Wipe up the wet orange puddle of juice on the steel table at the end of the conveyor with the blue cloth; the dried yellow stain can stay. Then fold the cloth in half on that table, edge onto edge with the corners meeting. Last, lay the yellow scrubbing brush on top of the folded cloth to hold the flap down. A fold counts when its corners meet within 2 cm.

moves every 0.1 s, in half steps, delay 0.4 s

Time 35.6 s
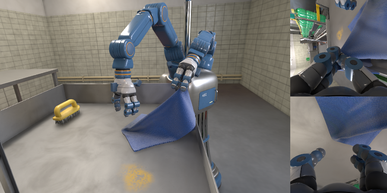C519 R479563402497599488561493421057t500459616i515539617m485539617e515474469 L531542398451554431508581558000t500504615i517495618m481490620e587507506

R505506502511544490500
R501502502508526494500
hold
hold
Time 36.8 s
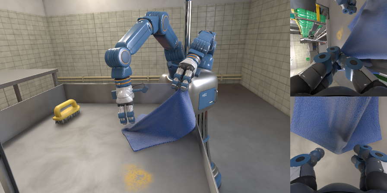C519 R483569403510599499497500400065t500455616i515543617m485543617e515484463 L531542398451554431508581558000t500504615i517495618m481490620e587507506

R509526505
R505528502500502500500
R503532501
R500530500
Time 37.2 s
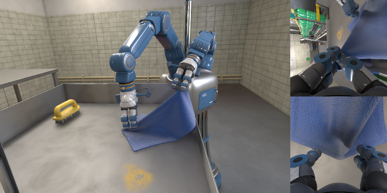C519 R486574404509600499490500401075t500450616i515548617m485547617e517483462 L531542398451554431508581558000t500504615i517495618m481490620e587507506

R498524501
R499514503
hold
Rt500500499
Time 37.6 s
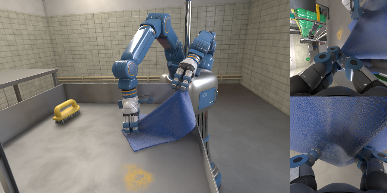C519 R487581404509600499488500401075t500450616i515548617m485548617e517485461 L531542398451554431508581558000t500504615i517495618m481490620e587507506

hold
Rt500501500m499501501
Rt500502500i500498500m499498501
Rt500506500i500495500m499494500
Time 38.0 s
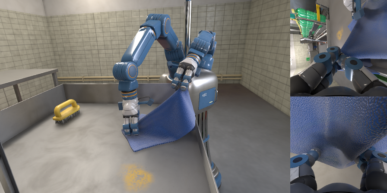C519 R487582404509600498488499401075t500450616i515548617m486548617e517486461 L531542398451554431508581558000t500504615i517495618m481490620e587507506

hold
Rt500506500i500495500
Rt500506501i500495500m499495501
R499512503i500495500m499495501
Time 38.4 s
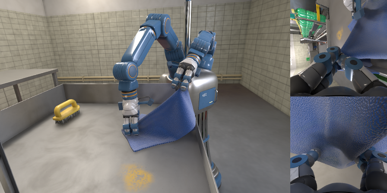C519 R487582404509600498488499401075t500450616i515548617m486548617e517486461 L531542398451554431508581558000t500504615i517495618m481490620e587507506

Rt500505500i500495500m499495501
Rt500505500i500495500m499495501
Rt500505500i500495500m499495500
Rt500505500i500495500m499495500
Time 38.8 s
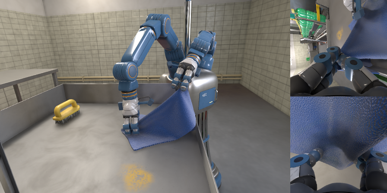C519 R487582404509600498488499401064t500456616i515542617m485543617e517486461 L531542398451554431508581558000t500504615i517495618m481490620e587507506

Rt500505500i500495500m499495500
Rt500505500i500495500
Rt500505500i500495500m500496501
Ri500495500m500496501
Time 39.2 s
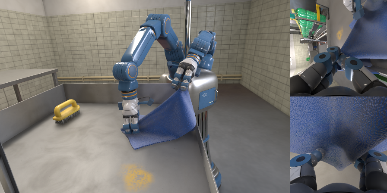C519 R487582404509600498488499401056t500460616i515538617m485539617e517487461 L531542398451554431508581558000t500504615i517495618m481490620e587507506

Rt500504500i500495500
Rt500504501i500495500m499496501
Rt500504501i500495500m499496501
Rt500504501i500495500
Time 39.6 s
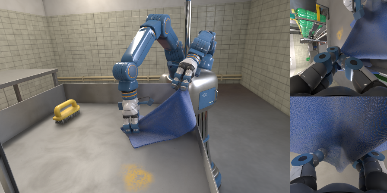C519 R487582404509600498488499401046t500465616i515532617m485534617e517487460 L531542398451554431508581558000t500504615i517495618m481490620e587507506

Rt500505500i500495500m499496501
Rt500505500i500495500m499496501
Rt500505500i500495500m500496501
R501514502t500504501i500495500m500496501
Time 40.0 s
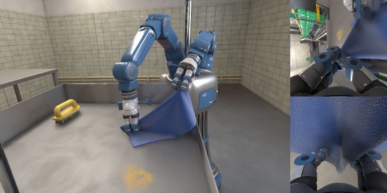C519 R487582404509600498488499401036t500469616i515527617m485529617e517487461 L531542398451554431508581558000t500504615i517495618m481490620e587507506

Rt500504501i500494500m500496501
Rt500504501i500494500m499496501
Rt500505500i500494499m499496500
Rt500505500i500494499m499496500
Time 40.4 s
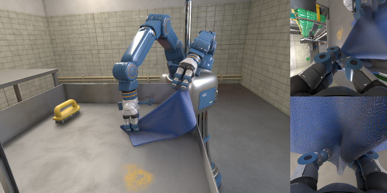C519 R487582404509600498488499401027t500474616i515523618m485524617e517487460 L531542398451554431508581558000t500504615i517495618m481490620e587507506

Rt500504500i500493502m500496500
Rt500504501i500494503m500497501
Rt500503501i500493501m500497502
Rt500504501i500495500m500496504
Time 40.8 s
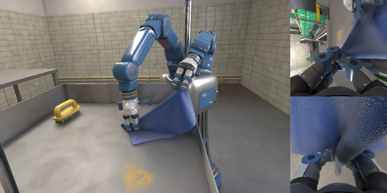C519 R487582404509600498488499401015t500480616i515517618m485518617e517487460 L531542398451554431508581558000t500504615i517495618m481490620e587507506

Rt500505500m500495503
Rt500500499i500501501m499495502
Rt500505497i500498499m499499500
Rt500509495i500494497m499497499
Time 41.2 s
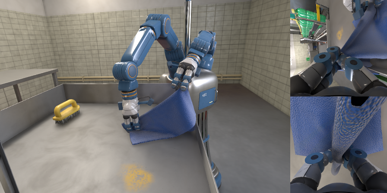C519 R487581404509600498488499401003t500485616i515509619m485513617e517487461 L531542398451554431508581558000t500504615i517495618m481490620e587507506

Rt500513493i500491495m499495497
hold
Rm499495497
hold
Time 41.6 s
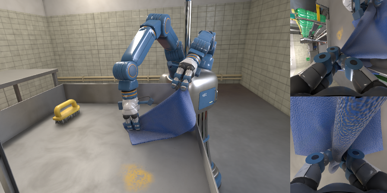C519 R487581404508600498488499401000t500484617i515508620m485507618e517486461 L531542398451554431508581558000t500504615i517495618m481490620e587507506

hold
hold
hold
hold
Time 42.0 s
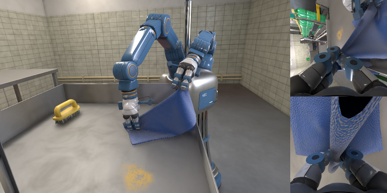C519 R487581404508600498488499401000t500485617i515506619m485507619e517486461 L531542398451554431508581558000t500504615i517495618m481490620e587507506

hold
hold
hold
hold
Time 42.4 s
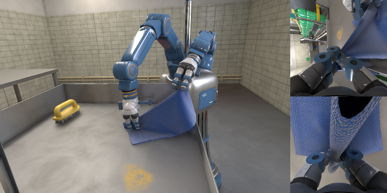C519 R487581404508600498488499401000t500485617i515506619m485507619e517486461 L531542398451554431508581558000t500504615i517495618m481490620e587507506

hold
hold
hold
hold
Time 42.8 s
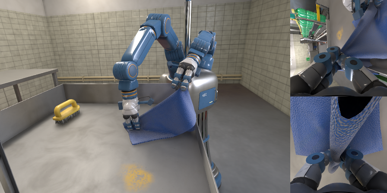C519 R487581404508600498488499401000t500485617i515506619m485507619e517486461 L531542398451554431508581558000t500504615i517495618m481490620e587507506

hold
hold
hold
hold
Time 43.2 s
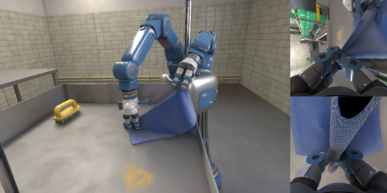C519 R487581404508600498488499401000t500485617i515506619m485507619e517486461 L531542398451554431508581558000t500504615i517495618m481490620e587507506

hold
hold
hold
hold
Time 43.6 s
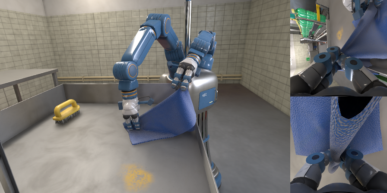C519 R487581404508600498488499401000t500485617i515506619m485507619e517486461 L531542398451554431508581558000t500504615i517495618m481490620e587507506

hold
hold
hold
hold
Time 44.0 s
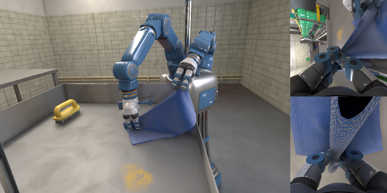C519 R487581404508600498488499401000t500485617i515506619m485507619e517486461 L531542398451554431508581558000t500504615i517495618m481490620e587507506

Rm499494497
hold
R500516504
R497504504500498500500
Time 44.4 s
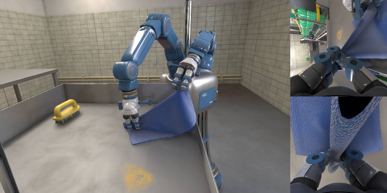C519 R487581404508600498488499401000t500485617i515506619m485507619e517486461 L531542398451554431508581558000t500504615i517495618m481490620e587507506

R494488501496496502500
R489472496494494505500
R487460491490494507500
R483456479486492507500
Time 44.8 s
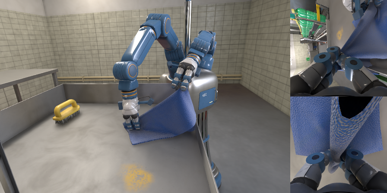C519 R487581404508600498489499401000t500485617i515506619m485506619e517486461 L531542398451554431508581558000t500504615i517495618m481490620e587507506

R477456466483490510500
R471456456479488512500
R469454448477486513500
R468452446476488514500
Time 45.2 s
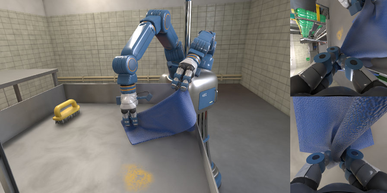C519 R485575402504600492493492401000t500486617i515506619m484507619e517482463 L531542398451554431508581558000t500504615i517495618m481490620e587507506

R470454446476488516500
R472454449476486516500
R477456451474484515500
R480456454474486515500
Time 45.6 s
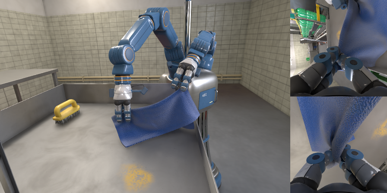C519 R479566393498598478503478402000t500486617i516506619m484507619e516479465 L531542398451554431508581558000t500504615i517495618m481490620e587507506

R482458458476486514500
R487468468479490512500
R488480479486494509500
R491488491494496505500 L503498501499500498500
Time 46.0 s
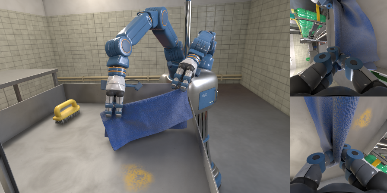C519 R473555381490590458518460410000t500486616i516507619m483507619e515479466 L531542398451554431508581558000t500504615i517495618m481490620e587507506

R495496498
hold
hold
hold
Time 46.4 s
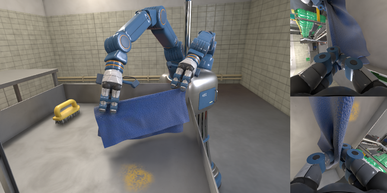C519 R471549374487583446527450418000t500487616i516507619m483507619e513478468 L530542398451554432508581558000t500504615i517495618m480490620e587507506

hold
hold
hold
hold
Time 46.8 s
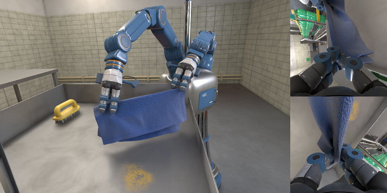C519 R471549374486583445528450418000t500487616i516507619m483507619e513478468 L530542398451554432509581558000t500504615i517495618m480490620e587507506

hold
hold
hold
hold
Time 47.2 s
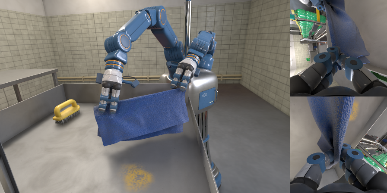C519 R471549374486583445528450418000t500487616i516507619m483507619e513478468 L530542398451554432509581558000t500504615i517495618m480490620e587507506

hold
hold
hold
hold
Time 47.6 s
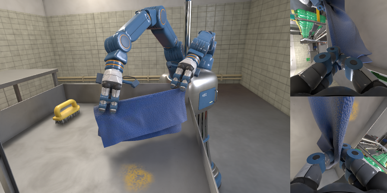C519 R471549374486583445528450418000t500487616i516507619m483507619e513478468 L530542398451554432509581558000t500504615i517495618m480490620e587507506

hold
hold
hold
hold
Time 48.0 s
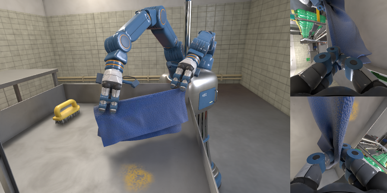C519 R471549374486583445528450418000t500487616i516507619m483507619e513478468 L530542398451554432509581558000t500504615i517495618m480490620e587507506

hold
hold
hold
hold
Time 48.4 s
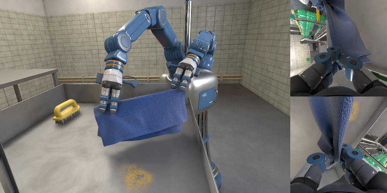C519 R471549374486583445528450418000t500487616i516507619m483507619e513478468 L530542398451554432509581558000t500504615i517495618m480490620e587507506

hold
hold
hold
hold
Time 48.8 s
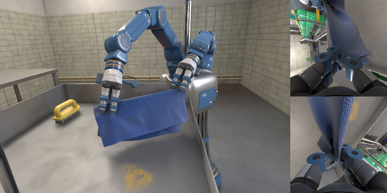C519 R471549374486583445528450418000t500487616i516507619m483507619e513478468 L530542398451554432509581558000t500504615i517495618m480490620e587507506

hold
hold
hold
R498490510503500501500 L503488505504498500500
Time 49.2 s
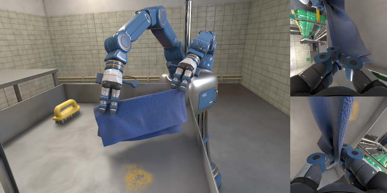C519 R471549374486583445528450418000t500487616i516507619m483507619e513478468 L530542398451554432509581558000t500504615i517495618m480490620e587507506

R500480518505500502500 L502478510508498503500
R499474521506500504500 L502472513508500503500
R497476521508500503500 L499476516510500502500
R486484535516502506500 L489484534520500506500
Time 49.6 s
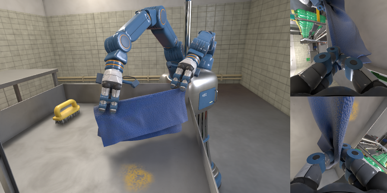C519 R471549374486583445528450418000t500487616i516507619m483507619e513478468 L530542398451554432509581558000t500504615i517495618m480490620e587507506

R479494554526502508500 L482492555529500510500
R477496564528500509500 L481494567534500511500
R479496563528500509500 L480494569534500511500
R477502559528502509500e515494499 L480498565531500510500
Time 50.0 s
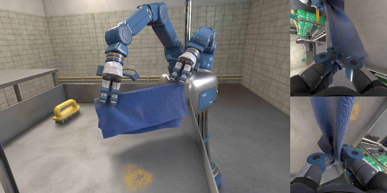C519 R471543378484585450529456415000t500487616i516507619m483507619e515474470 L529537401450558436507576564000t500504616i517495618m481490620e587503507

R480504556527502510500 L481502562528500509500e497462517
R482504555527500510500 L483502561528500509500
R482506551526500508500 L483504557526500508500
R488518535520500506500 L489518538518500505500
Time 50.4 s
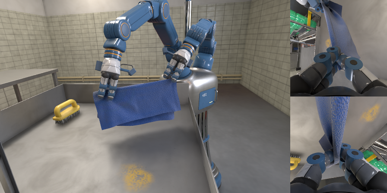C519 R466542391479592468531475408000t500487616i516506619m483507619e517470471 L525536415444567452501559581000t500504616i517495618m481490620e588492510

R493530514516502506500 L498534514
R498532501 L505538491
R501528497 L510534475497500499500
R499524498 L513528472492500497500
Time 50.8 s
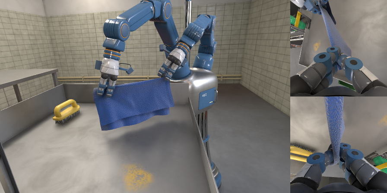C519 R463544402473595485533494406000t500487616i516506619m483507619e519470471 L520537427440572465497542591000t500504616i517495618m481490620e588485514

R499522498 L513528472492500497500
R501522497 L512530470492500497500
R503524496 L510530471494500496500
R501526497 L508530483497500499500
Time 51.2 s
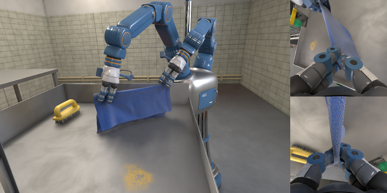C519 R463550402471595490532500405000t500486616i516506619m483506619e520473468 L521544425440572465497542591000t500504616i517495618m481490620e589488512

R498528501 L503532501503500501500
R499526503 L500530513505500502500
R499522503 L496528520508500503500
R499520503 L494524520510500502500
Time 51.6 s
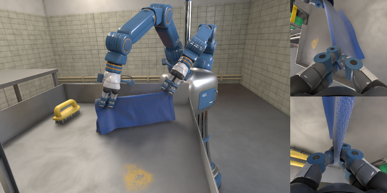C519 R463555401471595490532500405000t500486616i516506619m483506619e520476466 L523551419441571462499547588000t500504616i517495618m481490620e588496509

R499520503 L495526522510500502500
R498520501 L493526523511500504500
R498520501 L495522522511500504500
R498512501 L498514514
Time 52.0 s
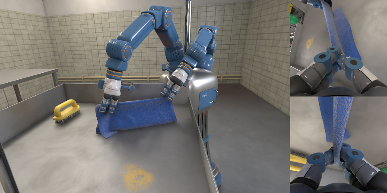C519 R463561401471595490532500405000t500486616i516506619m483506619e519478465 L522557422440572465498542591000t500504616i517495618m481490620e589499508

hold
hold
hold
R498484496495500503500 L505472491492498497500
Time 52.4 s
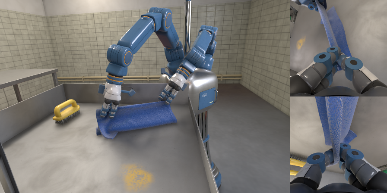C519 R463566401471595490532500405000t500486616i516506619m483506619e519480464 L521562426438573471497535594000t500504616i517495618m481490620e589499507

R499468494488500503500 L507446486486498493500
R502460495489500496500 L508436485483500492500
R503460492490498489500 L508436483481500493500
R507466477491498485500 L510442471477500493500
